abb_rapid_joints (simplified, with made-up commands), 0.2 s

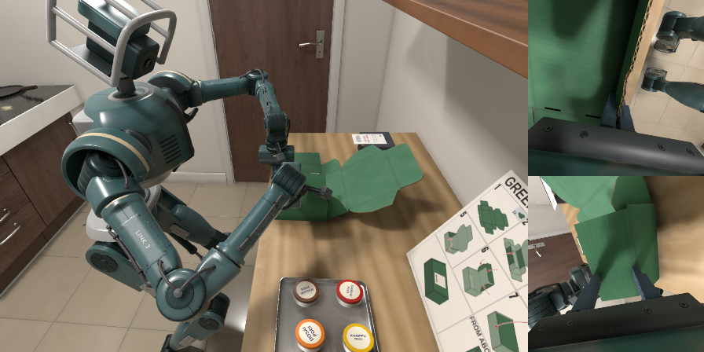R joints 54 41 -49 108 95 -69 55, 448 -50 894, 4 76 -65, -3 -65 -76, 57. L joints 87 35 -94 113 86 -84 -15, 396 100 814, -1 -2 -100, -100 4 1, 3. Torso joints 289. Base. Camera 453 -740 1417, -10 82 -57, 100 8 -6
T_ROB_R: MoveAbsJ [53.6,41.2,-49.3,107.6,95.1,-69.3,55.0], v10, fine, tool0;
T_ROB_R: g_MoveTo 56.9;
T_ROB_L: MoveAbsJ [86.8,35.2,-94.4,112.6,85.9,-84.5,-14.5], v10, fine, tool0;
T_ROB_L: g_MoveTo 2.7;
Set_torso [289.2];
Set_base [0.0,0.0,0.0];

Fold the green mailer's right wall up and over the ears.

T_ROB_R: MoveAbsJ [53.4,41.5,-50.4,107.8,93.3,-69.7,55.6], v80, fine, tool0;
T_ROB_R: g_MoveTo 75.9;
T_ROB_L: MoveAbsJ [86.9,35.2,-94.3,112.5,86.2,-84.6,-14.8], v10, fine, tool0;
T_ROB_L: g_MoveTo 0.1;
Set_base [0.2,0.0,0.0];
